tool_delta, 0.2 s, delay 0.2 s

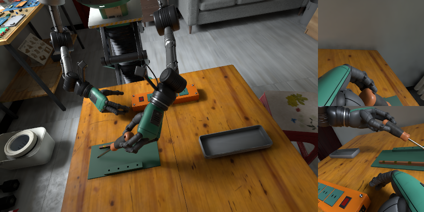R -206 507 463, 77 56 30, 36 0 -93, 89, tips 15 -5 124, 24 99 126, 6 99 125, -10 40 66, -21 39 60. L -144 427 238, -78 62 -7, -8 2 100, 25, tips 16 -27 124, 23 -67 125, 6 -68 126, -10 -41 61, -22 -40 55. Base. Camera 1237, -8 77 64, 99 10 0

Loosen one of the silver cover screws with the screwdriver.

R500500500t500500500i500500500m500500500r500500500l500499500 L553503476474476557484t503473490i498513496m500517493r500500497l500498497 B500500500
